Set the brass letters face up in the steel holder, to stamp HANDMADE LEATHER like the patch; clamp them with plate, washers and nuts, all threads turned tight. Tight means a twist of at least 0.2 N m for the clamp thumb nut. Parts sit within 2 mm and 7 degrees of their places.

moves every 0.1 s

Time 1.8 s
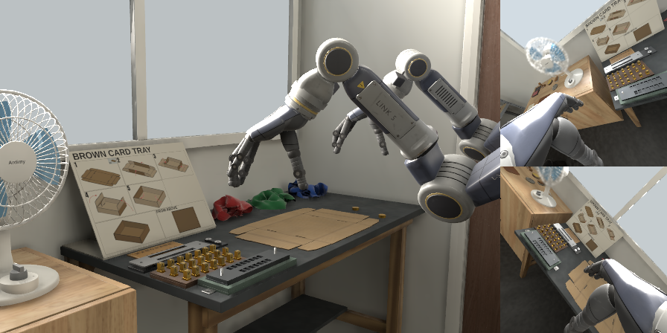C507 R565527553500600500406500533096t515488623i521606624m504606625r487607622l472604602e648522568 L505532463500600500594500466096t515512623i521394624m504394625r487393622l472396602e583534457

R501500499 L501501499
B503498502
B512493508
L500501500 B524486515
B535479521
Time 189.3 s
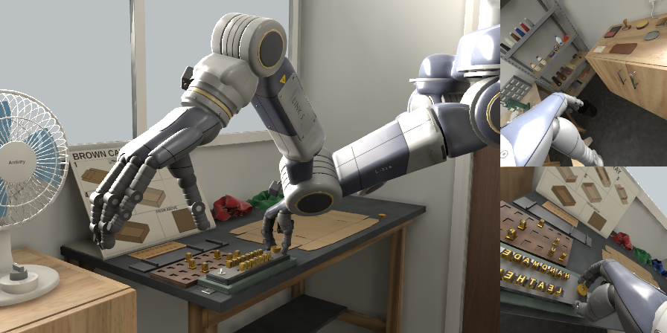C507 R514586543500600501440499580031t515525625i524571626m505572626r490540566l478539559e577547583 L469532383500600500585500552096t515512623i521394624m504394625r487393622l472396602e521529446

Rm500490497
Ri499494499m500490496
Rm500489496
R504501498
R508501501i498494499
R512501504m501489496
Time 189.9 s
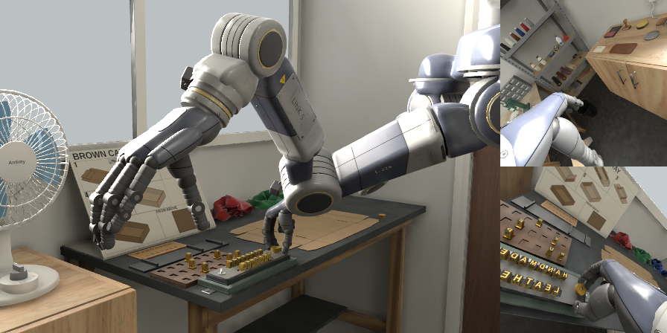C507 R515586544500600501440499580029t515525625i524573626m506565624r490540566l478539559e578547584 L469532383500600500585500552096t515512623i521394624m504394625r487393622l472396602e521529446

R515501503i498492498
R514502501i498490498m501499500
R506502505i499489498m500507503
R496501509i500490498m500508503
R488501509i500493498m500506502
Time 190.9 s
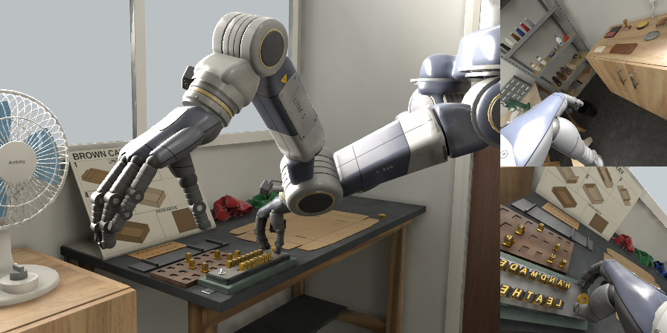C507 R509587544500600500439500579029t514524625i524568626m507568625r490540566l478539559e575546584 L470532383500600500585500552096t515512623i521394624m504394625r487393622l472396602e521529446

R500501481e488504490
R509500483t500501500e494504493
R511500495t499499500
R509501506
R511502510m499498499
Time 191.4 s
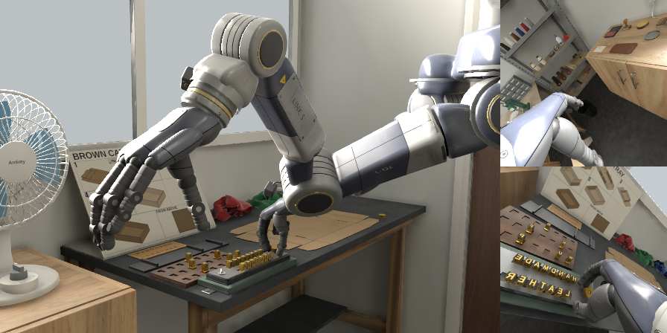C507 R512587540500600500439500579031t515525624i524569625m508573626r490540566l478539559e573547581 L469532383500600500585500552096t515512623i521394624m504394625r487393622l472396602e521529446

R513501511
R508498511m498494498
R500495510m498492498
R497491506m499493498
R499489504i500501500m500499500
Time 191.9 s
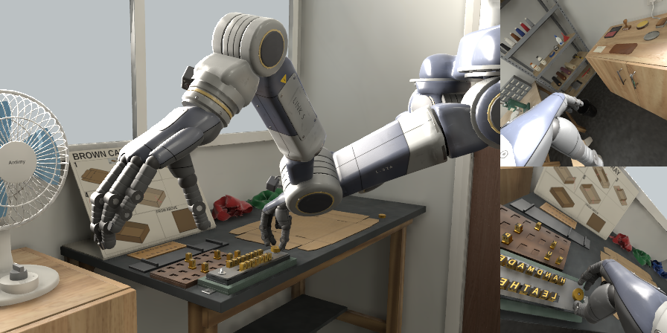C507 R513584545500600500439500580028t515525624i524569626m506566624r490540566l478539559e577546584 L470532383500600500585500552096t515512623i521394624m504394625r487393622l472396602e521529446

R505491512500502500500m501503501
R510494524500505500500t500499500e516495511
R515495535500508500500e526494515
R519495544500510500500e534494515
R523495552500512500500e542494514
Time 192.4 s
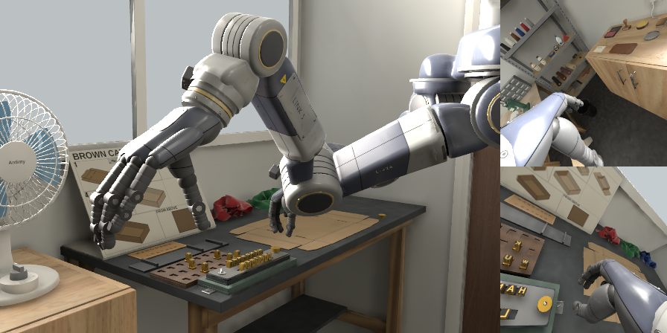C507 R520580563500600500451500587031t515524624i524570626m507570625r490540566l478539559e588544591 L470532383500600500585500552096t515512623i521394624m504394625r487393622l472396602e521529446

R527495557500514500500e547493512
R531496559500514500500e549492508
R533497558500514500500e548492504
R534497557501514500500e545492500
R536498556501514500500e542492497
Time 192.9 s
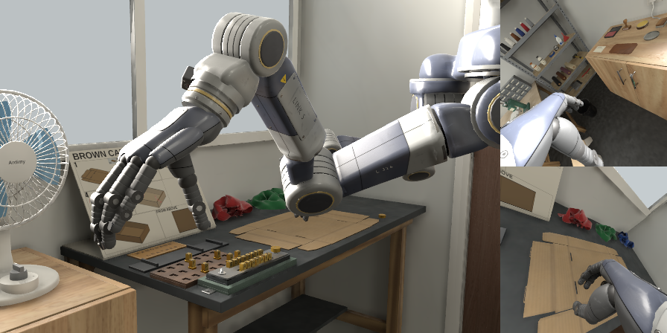C507 R536577596500600500476500597031t515524624i524570626m507570625r490540566l478539559e614540594 L470532383500600500585500552096t515512623i521394624m504394625r487393622l472396602e521529446

R538499554500514500500e540492494
R540499553500514500500e537492492
R542500551501514500500e533493490
R541501547501513500500e528494490
R531501534500510500500e519495493
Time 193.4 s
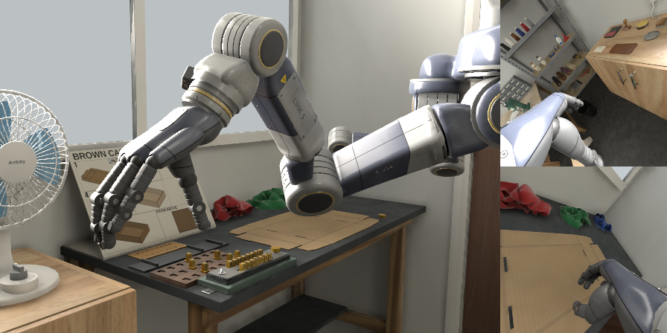C507 R557577624500600500501500600031t515524624i524570626m507570625r490540566l478539559e634536590 L470532383500600500585500552096t515512623i521394624m504394625r487393622l472396602e521529446

R518500520500506500500e513471508
R513500514501504500500e511440521
R515501513501504500500e508437518
R516501513500504500500e503453510
R515500513500504500500e501467505
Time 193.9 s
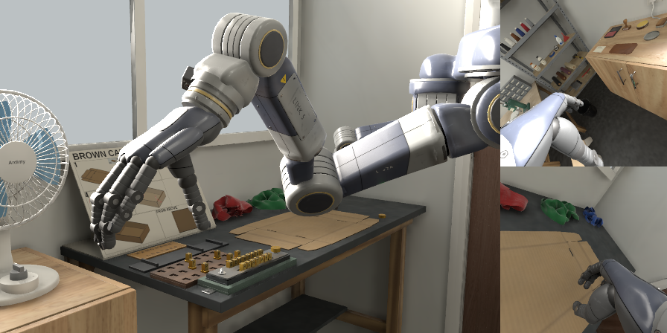C507 R565578633500600500510500600031t515524624i524570626m507570625r490540566l478539559e640512596 L470532383500600500585500552096t515512623i521394624m504394625r487393622l472396602e521529446

R520501518500506500500e502463503
R534502530500510500500e501448501
R547503540500513500500e497446499
R552503541500514500500e496457497
R553504540500514500500e498471496
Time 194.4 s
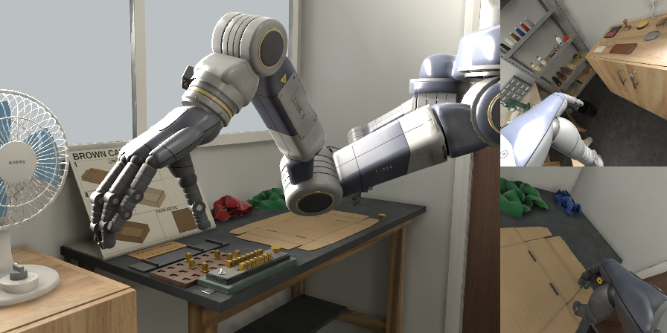C507 R587579652500600500531500595031t515524624i524570626m507570625r490540566l478539559e639488596 L470532383500600500585500552096t515512623i521394624m504394625r487393622l472396602e521529446

R554506538500514500500e497484498
R551510533500513500500e500496499
R541518525501512500500e499510503
R531523517501510500500
R522518512500508499500
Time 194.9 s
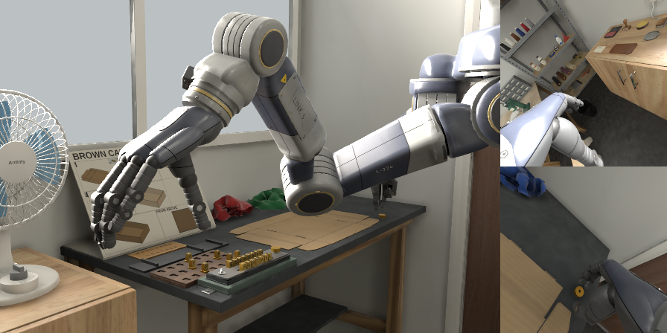C507 R609587667500600500551500586031t515524624i524570626m507570625r490540566l478539559e638489597 L470532383500600500585500552096t515512623i521394624m504394625r487393622l472396602e521529446

R516510508500505499500
R507504503
R502502500501501500500
hold
R500501499500500500500
hold
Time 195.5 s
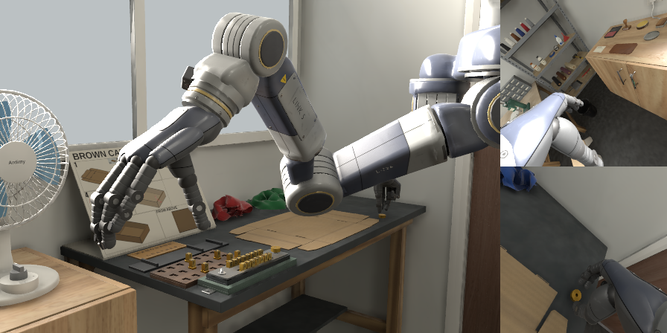C507 R612589669500600500554500584031t515524624i524570626m507570625r490540566l478539559e638492597 L470532383500600500585500552096t515512623i521394624m504394625r487393622l472396602e521529446

hold
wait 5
R502508499
R502515499
R501514500
R501508500
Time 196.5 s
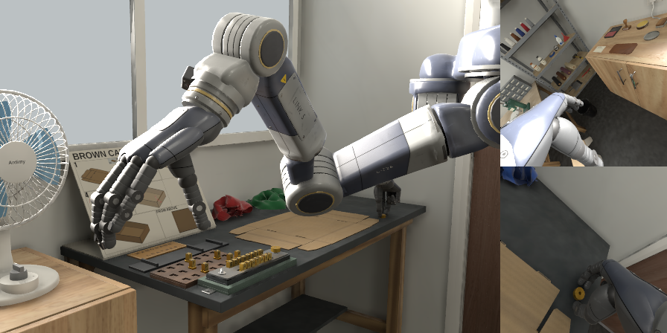C507 R612593669500600500554500584031t515524624i524570626m507570625r490540566l478539559e638495598 L470532383500600500585500552096t515512623i521394624m504394625r487393622l472396602e521529446

R501504499
Rt500503501i500495500m500495500
Rt500504501i500494500
Rt500505500i500494500m500494500
Rt500506500i500494500m500494500
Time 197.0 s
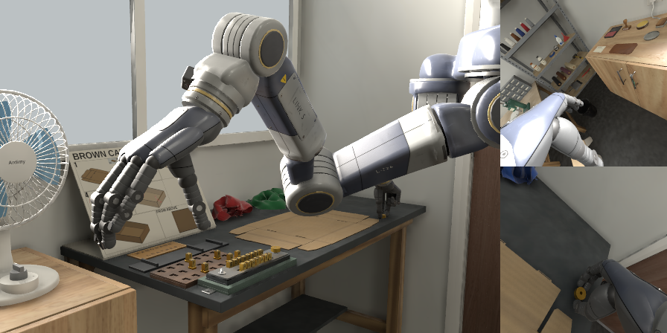C507 R612594669500600500554500584022t515527625i524565626m507565626r490540566l478539559e638496598 L470532383500600500585500552096t515512623i521394624m504394625r487393622l472396602e521529446

Rt500506500i500494500m500494500
Rt500501499i500498499m500499499
Rt500506498i499498499m499498498r500500499
Rt501511496i499496498m499496497r500500497l501500498
Rt501513496i499494498m500495498
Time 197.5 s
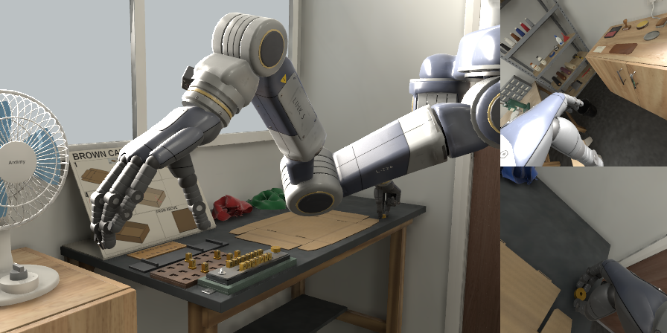C507 R612594669500600500554500584018t515529624i524562625m506562625r490540565l479539559e638496598 L470532383500600500585500552096t515512623i521394624m504394625r487393622l472396602e521529446

R501497499r500500497l501500497
R501493499t501511497r500500497
R500489500m500494498r500500497l500500498e500490499
R499485499500499500500r500500497l500500498e500485498
R495479497500495500500e501478496
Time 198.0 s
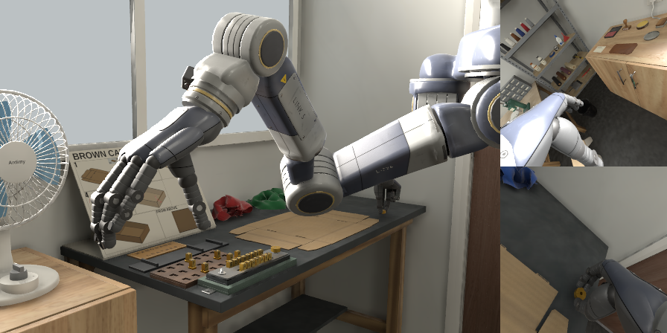C507 R612589669500600500554500584017t515530624i524562625m507562625r490540560l479540555e638492597 L470532383500600500585500552096t515512623i521394624m504394625r487393622l472396602e521530446

R489477495500490500500r500501497l500501498e500474495
R476479490500485500500e499476495
R463484484500480500500r500501498l500501498e498481496
R452490479500475500500e500489497
R444494474499472500500e501498499
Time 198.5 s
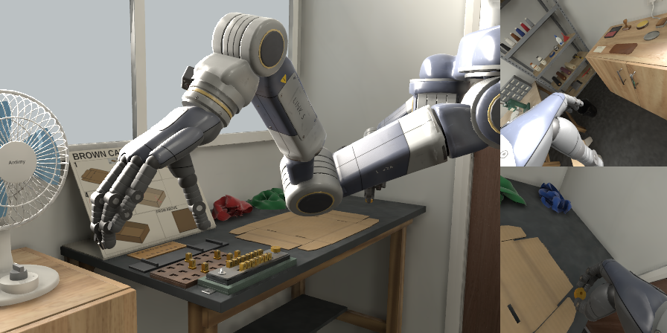C507 R596579662501600500524500597017t515530624i524562625m507562625r490541557l478541552e638481595 L470532383500600500585500552096t515512623i521394624m504394625r487393622l472396602e521529446

R441496470499472501500r500501499l500501499e499501501
R441496468500472501500e494499503
R443496467500472500500e488496505
R445497465500471500500r499502499
R446498463500471501500
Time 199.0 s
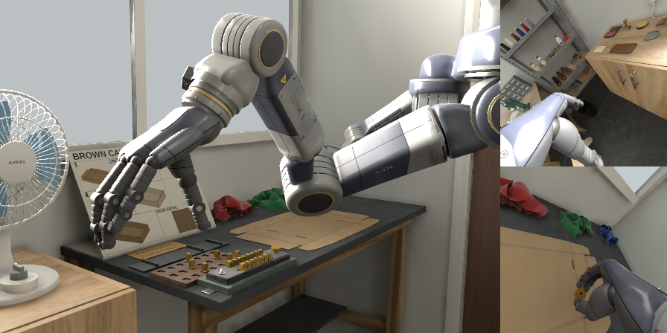C507 R564577644501600500469500595017t515530624i524562625m507562625r490542556l478542551e633481597 L470532383500600500585500552096t515512623i521394624m504394625r487393622l472396602e521530446

R447498461500472501500
R449499459500472500500
R450500457500471500500
R452500455499471501500e472495507
R454499453499472501500e469496507
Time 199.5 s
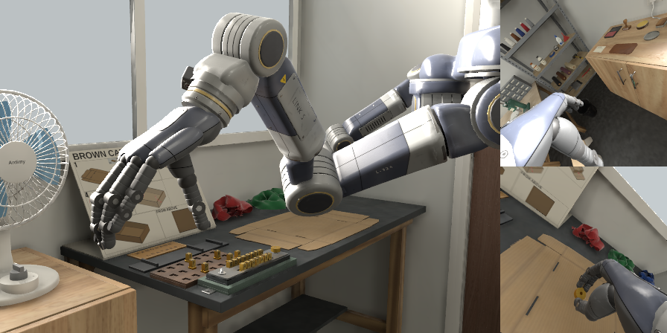C507 R536576620500600500424500565017t515530624i524562625m507562625r490543556l478542551e621481602 L470532383500600500585500552096t515512623i521394624m504394625r487393622l472396602e521530446

R456499451500472500500e472504507
R458500449500472500500e469504506
R460501448500472501500e465501504
R462501447500471501500e465504503
R465502444500471500500
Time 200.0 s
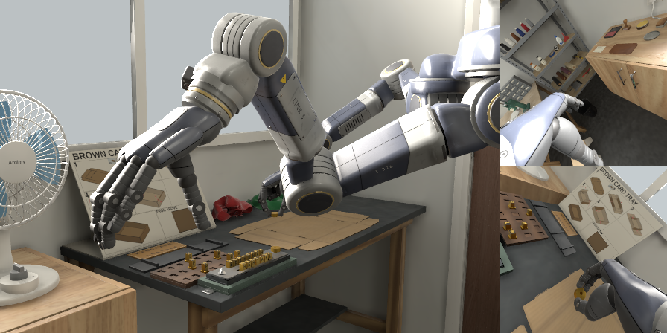C507 R513576591500600500401500515017t515530624i524562625m507562625r490543556l478542551e602482604 L470532383500600500585500552096t515512623i521394624m504394625r487393622l472396602e521529446

R467501443500472500500
R469501442500472500500
R470502441500471501500
R473503440500471501500e463527495
R476503439500471500500e463528492
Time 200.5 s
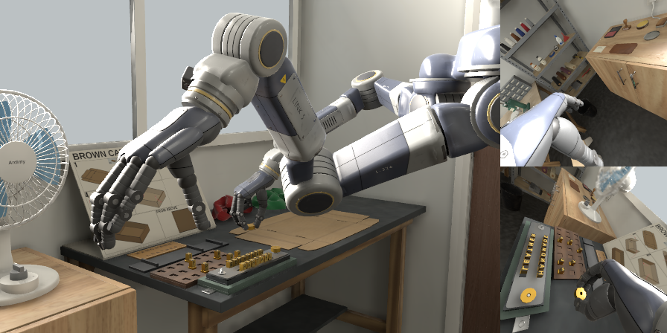C507 R496577558500600500408500461017t515530624i524562625m507562625r490543556l478542551e580491602 L470532383500600500585500552096t515512623i521394624m504394625r487393622l472396602e521529446

R478504438500471500500e460531487
R480505437500471501500e459531482
R482504437500471501500e457528476
R484505438500472500500e458527471
R487505445499475500500e462522469
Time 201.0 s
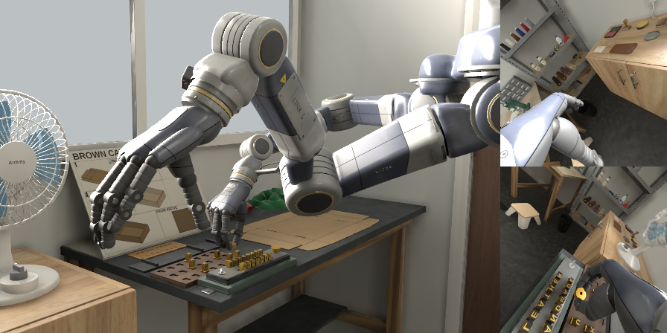C507 R485579523501600500442501419017t515530624i524562625m507562625r490543556l478542551e557506590 L470532383500600500585500552096t515512623i521394624m504394625r487393622l472396602e521529446

R491505455499478501500e469516471
R494503467500483501500e479513477
R497503477500488501500e485510482
R499506488500494501500
R500507497
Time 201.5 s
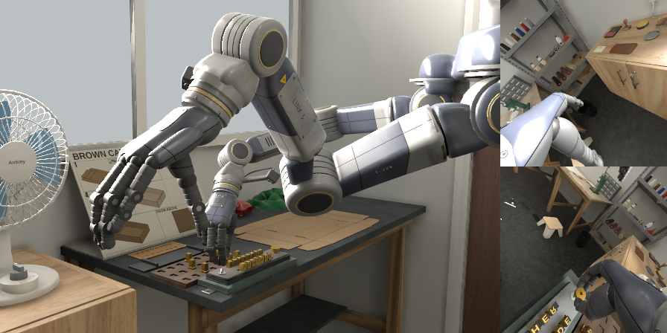C507 R482582506500600500467500405017t515530624i524562625m507562625r490543556l478542551e546513578 L470532383500600500585500552096t515512623i521394624m504394625r487393622l472396602e521529446

R501505500
hold
hold
hold
R500502500
R500503500
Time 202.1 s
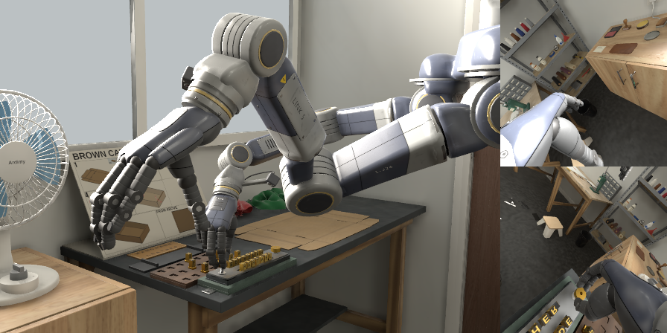C507 R482583506500600500467500406017t515530624i524562625m507562625r490543556l478542551e546514578 L470532383500600500585500552096t515512623i521394624m504394625r487393622l472396602e521529446

R500504500500499500500
R501503500
R501503500
R501503500
hold
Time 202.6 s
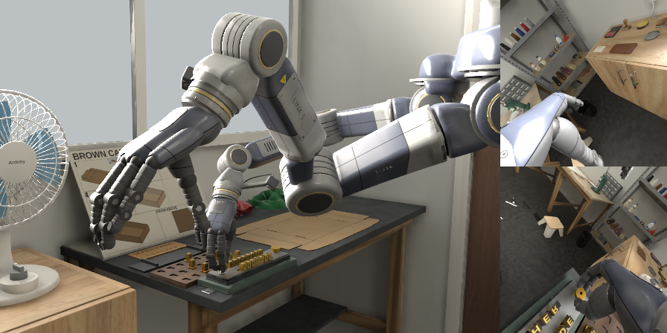C507 R482585506500600500468500405017t515530624i524562625m507562625r490543556l478542551e546515578 L470532383500600500585500552096t515512623i521394624m504394625r487393622l472396602e521529446

R501501500
hold
Rt501510498i498493498
R501501500
R501502500
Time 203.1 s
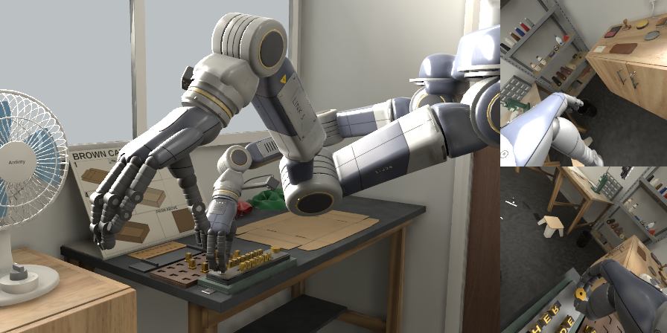C507 R482585506500600500468500405017t515529624i524561625m507561625r490543556l478542551e546515578 L470532383500600500585500552096t515512623i521394624m504394625r487393622l472396602e521529446

R500503500500503500500
R500502500500514500500e501488505
R500501501500526500500i499494498m500496499e500470507
R501501501500529500500t501512497
R501501500500525500500
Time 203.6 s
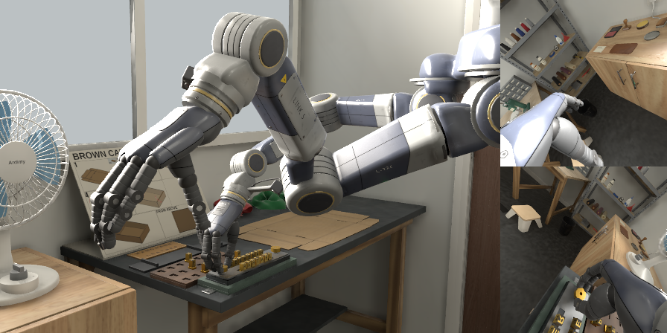C507 R482586506500600500437500423017t515529625i524562625m507561625r490543556l478542551e546505579 L470532383500600500585500552096t515512623i521394624m504394625r487393622l472396602e521529446

R501501500500522500500t500510497i499495498m499497498
R501501500500520500500
R501501500500520500500e493478488
R501501500500522500500t501507498i499495499m500497499e497502496
R501501500500526500500e503523507
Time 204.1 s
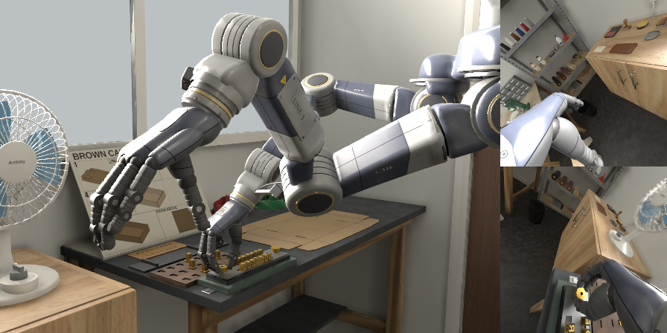C507 R482586506500600501411501454017t514530624i524562625m506562625r490543556l478542551e542493574 L470532383500600500585500552096t515512623i521394624m504394625r487393622l472396602e521529446

R500501500499528500500t502508498m500496499
R500501500500533500500t502509498
R500501500500539500500i499494498m500495498e489517484
R500501500500543500500t501505499i499497499m500498499
R501501500500544500500t499500500i500501500m500501500e483514470
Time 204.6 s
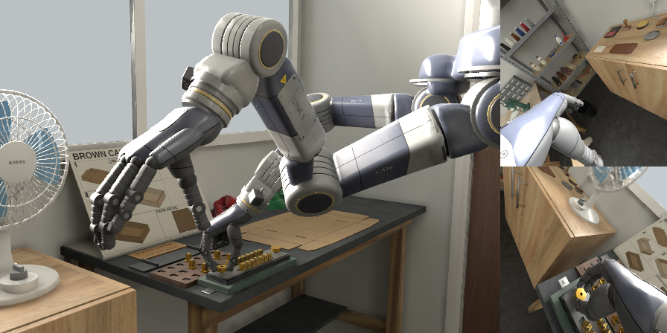C507 R482586506500600500402500522018t514529624i524562625m506562625r490543556l478542551e539506569 L470532383500600500585500552096t515512623i521394624m504394625r487393622l472396602e521530446

R501501500500532500500t500499500i500502500m500502500
R501501500501514500500t500498500i500503500m500503500
Rt501496500i500504500m500504500
R501501500500500500500i500504500
Rt501499500i500504500m500503500r500499502l500499501
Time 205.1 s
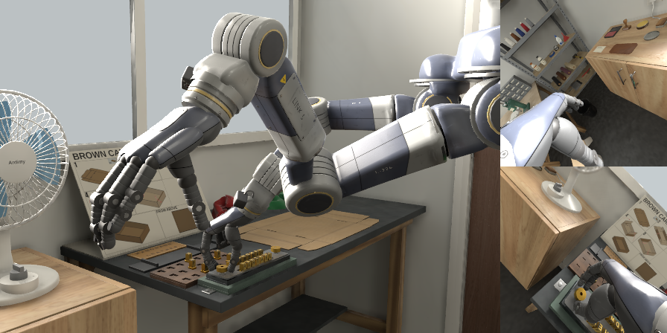C507 R482586506500600500409500542027t514525624i524567625m506567625r490543556l478542551e536508563 L470532383500600500585500552096t515512623i521394624m504394625r487393622l472396602e521530446

Rm500502500r500498504l501498503
Rr501496505l501498506
R505500498r500499506l500500504
R510500495r500500504l500500502
R511500499r500501503l500500502
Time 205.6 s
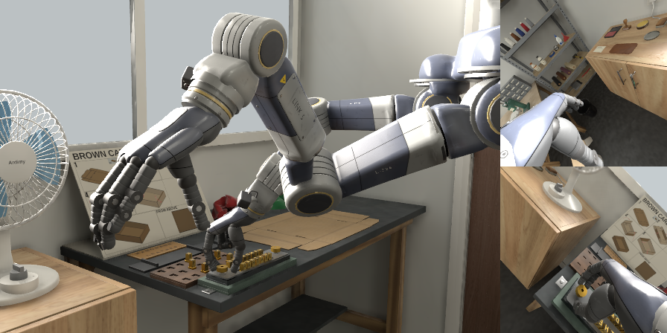C507 R484586505500600500409500542031t514525624i524571626m506571626r490541563l478540557e536508563 L470532383500600500585500552096t515512623i521394624m504394625r487393622l472396602e521530446

R510501506r500500502
R510502509i499497500r500500502
R511501509i498494499l501500501
R506501508i498491499
R497501508i498489498e501496502
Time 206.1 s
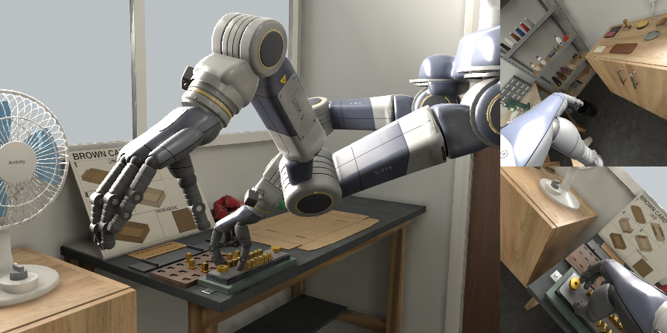C507 R486586510500600500409500542030t514525624i524571626m506569625r490541565l479540559e538508567 L470532383500600500585500552096t515512623i521394624m504394625r487393622l472396602e521530446

R488501504i499491498l500499501
R483501499i500495499
R484501493i501502501
R489500487i501504501
R494500482t503502500
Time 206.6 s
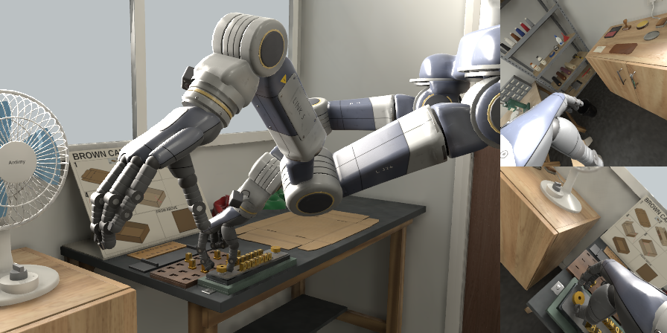C507 R479586506501600500409500542033t511521625i524568625m506569625r490541566l478539559e536508563 L470532383500600500585500552096t515512623i521394624m504394625r487393622l472396602e521529446

R497500479t505505500e492499483
R504500481t505505499
R514500486t501501500
R515500496
R508501506t499499500
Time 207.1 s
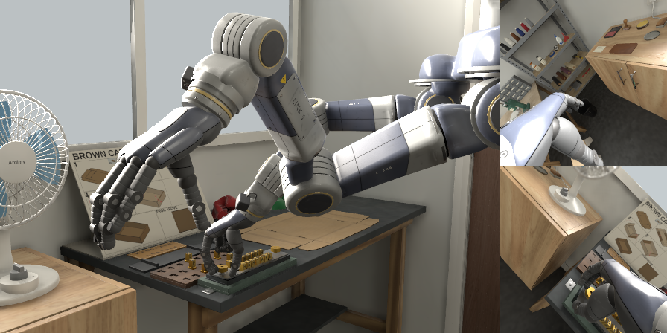C507 R483586499500600500409500541030t516525625i524568625m507571626r490541566l478539559e534509558 L470532383500600500585500552096t515512623i521394624m504394625r487393622l472396602e521530446

R505502513
R507502516
R509502517
R510502515m498492498e506496513
R510501513m499492498e505496510
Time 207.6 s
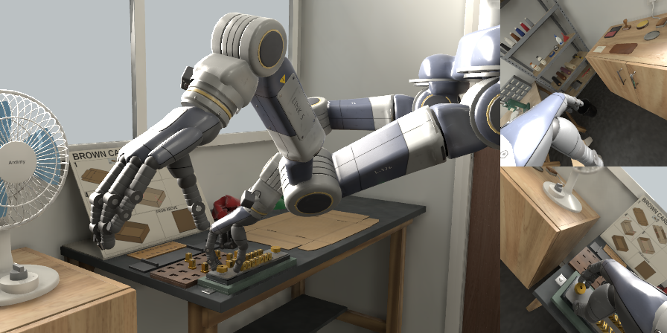C507 R485586507500600500409500541032t515525624i525574626m506569625r490541566l478539559e536508564 L469532383500600500585500552096t515512623i521394624m504394625r487393622l472396602e521529446

R511501510m499494498e505497510
R506502508i498492499m501500500e504498508
R497502508i498490499m501502501e502498504
R488501504i498491498
R483500499
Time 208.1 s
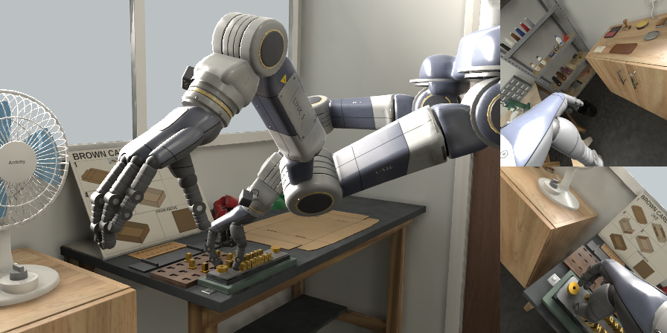C507 R483586510500600500409500542027t515525624i523565625m507568625r490541566l478539559e538507567 L470532383500600500585500552096t515512623i521394624m504394625r487393622l472396602e521530446

R484500493i500501500
R489500487i501504501
R494500482
R497501479t504505500e492501482
R505501481t503506500e494499486
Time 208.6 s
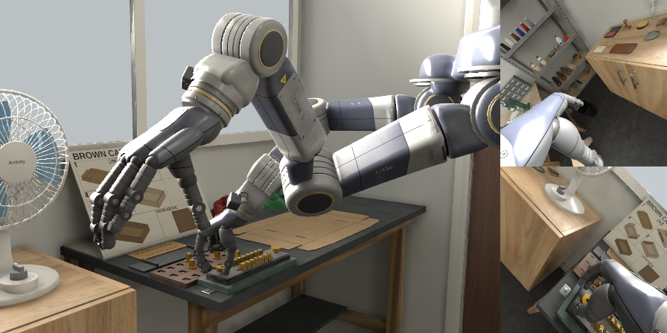C507 R479586502500600500409500542029t515524624i524569625m507568625r490541566l478539559e534509559 L470532383500600500585500552096t515512623i521394624m504394625r487393622l472396602e521529446

R515500486t500502500e497499493
R515500496t499500500
R507501507
R504501513t500499500
R507502516m499498499
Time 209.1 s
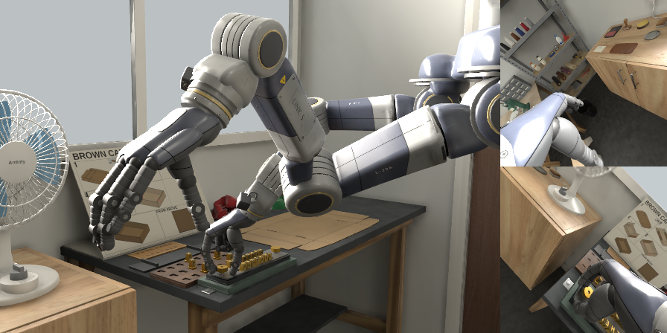C507 R483586502500600500409500541031t515525625i524569625m508574627r490541566l478539559e535508560 L469532383500600500585500552096t515512623i521394624m504394625r487393622l472396602e521529446

R509502517
R510501515m498493498
R510501512m498492498
R511502510i499494499m499494498e504496508
R506502508i498492499m500499500
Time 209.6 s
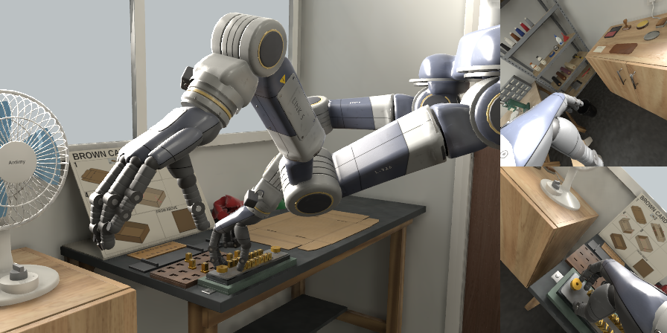C507 R487586509500600500409500542030t515525624i525575626m506566624r490541566l478539559e538507566 L469532383500600500585500552096t515512623i521394624m504394625r487393622l472396602e521529446

R496501507i498490499m501502501
R488501504i499491499
R483501500i500496499
R485500493i500502500m500501500
R489500487
